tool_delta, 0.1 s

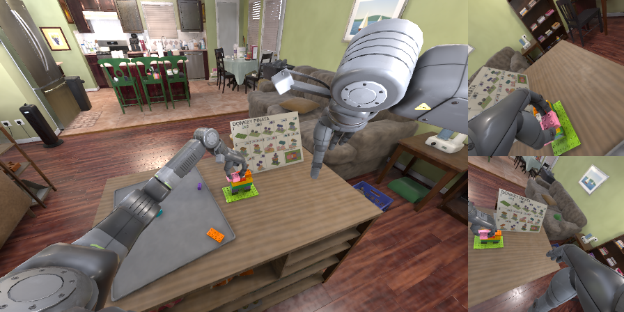R 186 233 315, 0 100 0, 43 0 90, 96, tips 15 -12 123, 21 106 124, 4 106 125, -13 107 122, -28 104 102. L 7 502 549, 0 100 -1, -94 0 -35, 27, tips 15 -25 124, 24 -66 125, 7 -67 125, -10 -41 57, -21 -41 52. Base. Camera 660, 0 59 81, 100 0 0

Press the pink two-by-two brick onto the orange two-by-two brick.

R500500500 L474452490500499503485t501484496i499509498m499507497r500498499l500500500 B500500500
